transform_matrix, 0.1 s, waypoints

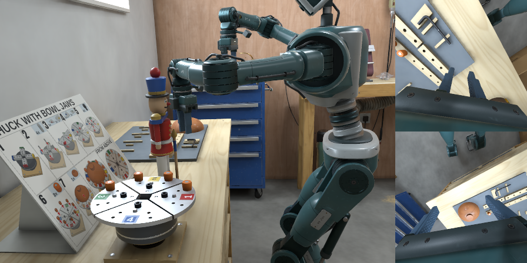R 402 -108 283, 0 0 -100, 0 100 0, 110. L 468 236 109, -1 0 -100, -80 60 1, 33. Base. Camera 2 1263 403, 37 -89 -26, -93 -36 -6
right matrix: -1.000 0.003 0.000 0.402 0.003 1.000 0.000 -0.108 0.000 0.000 -1.000 0.283; gripper: 0.110
left matrix: -0.597 -0.802 -0.010 0.468 -0.802 0.597 -0.002 0.236 0.008 0.007 -1.000 0.109; gripper: 0.033
base: 0.000 0.000 0.000

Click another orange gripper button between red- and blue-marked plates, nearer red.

right matrix: -1.000 0.003 -0.001 0.402 0.003 1.000 0.001 -0.108 0.001 0.001 -1.000 0.283
left matrix: -0.393 -0.920 0.002 0.507 -0.920 0.393 0.000 0.210 -0.001 -0.002 -1.000 0.103
